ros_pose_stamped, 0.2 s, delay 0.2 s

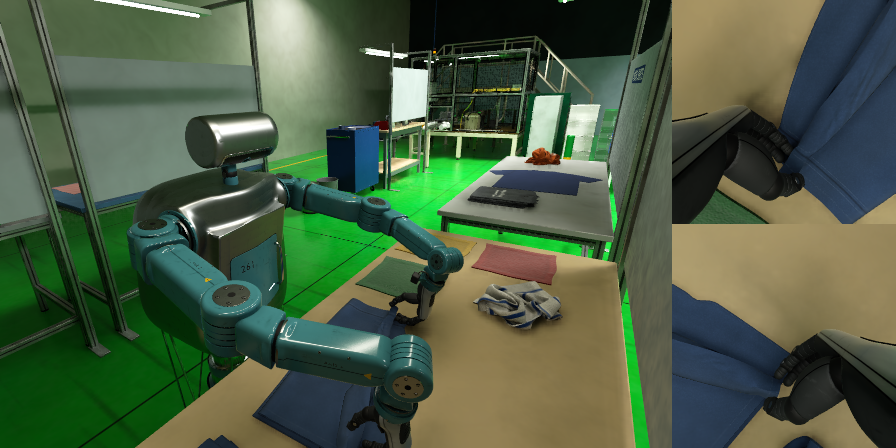R 558 -267 867, -78 11 -62, 61 -9 -79, 26, tips 15 26 124, 21 67 125, 4 68 125. L 492 171 841, -88 13 -46, -46 7 89, 26, tips 15 -26 124, 21 -67 126, 4 -67 125. Base. Camera 740 -702 1435, -42 84 -34, 90 43 -3
right_pose: {position: {x: 0.5582, y: -0.2669, z: 0.8668}, orientation: {x: -0.680, y: -0.588, z: 0.287, w: 0.329}}
right_gripper: {position: 0.0265}
right_thumb: {thumb_x: 0.0151, thumb_y: 0.0260, thumb_z: 0.1243}
right_index: {index_x: 0.0210, index_y: 0.0671, index_z: 0.1251}
right_middle: {middle_x: 0.0040, middle_y: 0.0678, middle_z: 0.1249}
left_pose: {position: {x: 0.4918, y: 0.1711, z: 0.8411}, orientation: {x: 0.559, y: -0.647, z: -0.393, w: 0.338}}
left_gripper: {position: 0.0263}
left_thumb: {thumb_x: 0.0151, thumb_y: -0.0259, thumb_z: 0.1243}
left_index: {index_x: 0.0210, index_y: -0.0673, index_z: 0.1256}
left_middle: {middle_x: 0.0038, middle_y: -0.0673, middle_z: 0.1254}
base: {forward: 0.0000, left: 0.0000, turn_left: 0.000}

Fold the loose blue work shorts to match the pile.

right_pose: {position: {x: 0.5642, y: -0.2677, z: 0.8736}, orientation: {x: -0.707, y: -0.608, z: 0.234, w: 0.274}}
right_gripper: {position: 0.0263}
right_thumb: {thumb_x: 0.0150, thumb_y: 0.0260, thumb_z: 0.1241}
right_index: {index_x: 0.0210, index_y: 0.0670, index_z: 0.1251}
left_pose: {position: {x: 0.5065, y: 0.1683, z: 0.8396}, orientation: {x: 0.591, y: -0.684, z: -0.325, w: 0.277}}
left_gripper: {position: 0.0259}
left_thumb: {thumb_x: 0.0151, thumb_y: -0.0263, thumb_z: 0.1243}
left_index: {index_x: 0.0211, index_y: -0.0671, index_z: 0.1256}
base: {forward: 0.0001, left: 0.0000, turn_left: 0.000}
